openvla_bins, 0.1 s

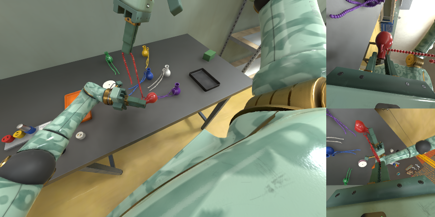R -100 -169 305, -42 66 63, -15 63 -76, 4. L -86 -19 467, 97 21 8, 16 -38 -91, 23. Camera 472, 0 -55 -83

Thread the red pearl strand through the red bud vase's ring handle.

128 129 130 128 128 128 0 128 128 128 128 128 128 0
